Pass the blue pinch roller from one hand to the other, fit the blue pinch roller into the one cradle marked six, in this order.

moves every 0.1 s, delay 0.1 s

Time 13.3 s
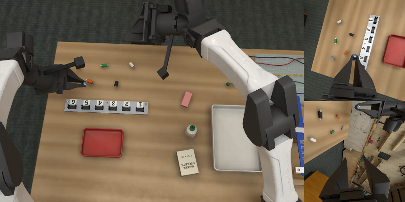C568 R486682370412540527452420462046 L453702342541590513499514401010

R523499506499506490500 L489512488492501522500
R518497503500505492500 L488511488493501522500
R512495502 L488511488493501522500
R506494502501502498500 L487509489494501523500
R503494502501501499500 L485509490495502523500
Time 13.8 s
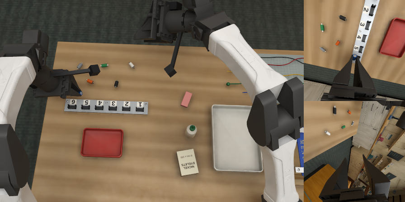C568 R493684372420551532440426468046 L448707337510599501495501400010

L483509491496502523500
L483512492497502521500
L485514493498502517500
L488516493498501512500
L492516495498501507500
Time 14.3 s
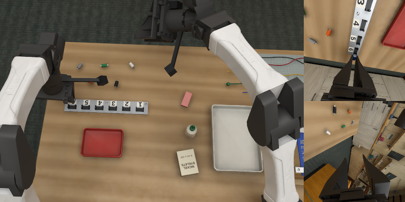C568 R493683372421551533440427468046 L442711333480598497492495400010

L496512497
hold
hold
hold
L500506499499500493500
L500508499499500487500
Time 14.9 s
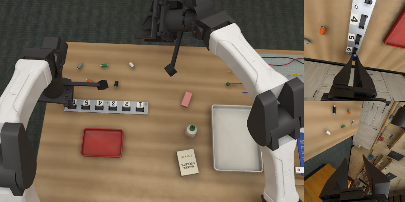C568 R493683372421551533440427468046 L440714332477597496492494400010

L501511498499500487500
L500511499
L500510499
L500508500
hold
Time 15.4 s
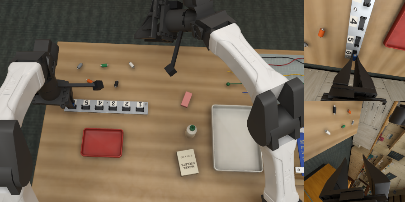C568 R493683372421551533440427468046 L440717332489599496492495400010

hold
hold
L498502499499500499500
L496501499499500498500
L495501499
L496502500499500500500
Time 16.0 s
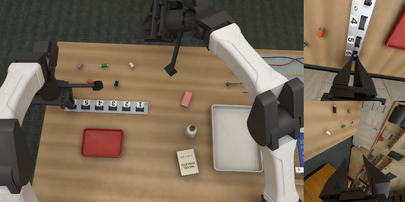C568 R493683372421551533440427468046 L440717332490599496492495400010

L497503499500500506500
L497503498500500513500
L496505497500500518500
L497507498500501518500
L498509499500501514500
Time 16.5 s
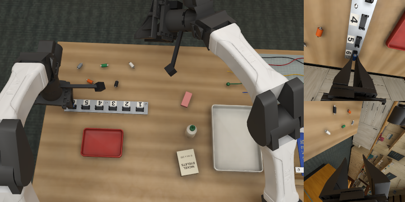C568 R493683372421551533440427468046 L440718332481598496492494400010

L499510499500500510500
hold
hold
L500505499499500500500
L500503499498500499516
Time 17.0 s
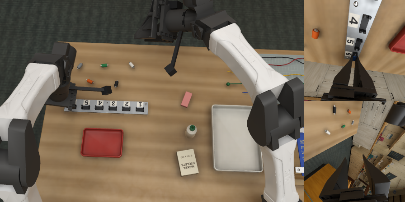C568 R493683372421551533440427468046 L440719332468595497492495400010

hold
hold
L500500501
L500499501500500500514
L500495501
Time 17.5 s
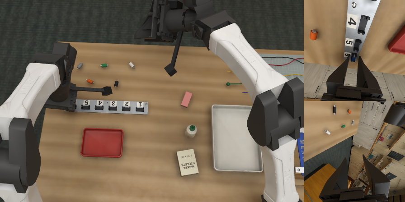C568 R493683372421551533440427468046 L439720332469595496492493401026

L500489501
L501474502
L501459502
L502452501
L503453500
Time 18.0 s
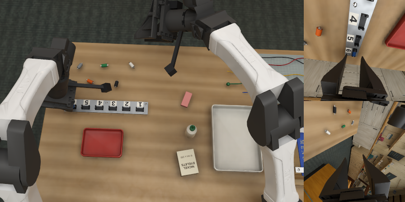C568 R493683372421551533440427468046 L440713332469595495492492401040

L503463498
L503472498501500500500
L502482499
hold
hold
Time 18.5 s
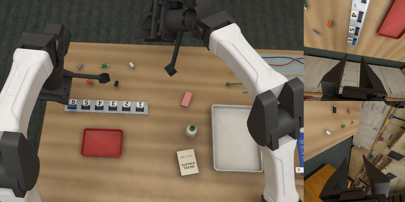C568 R493683372421551533440427468046 L441699332469595495492492401040

hold
hold
hold
hold
hold
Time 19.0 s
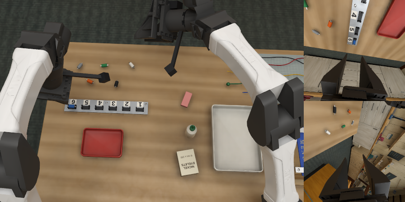C568 R493683372421551533440427468046 L441699332469595495492492401040

hold
hold
hold
hold
hold
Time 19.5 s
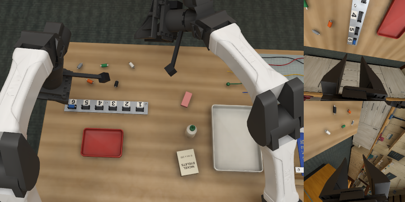C568 R493683372421551533440427468046 L441699332469595495492492401040

done
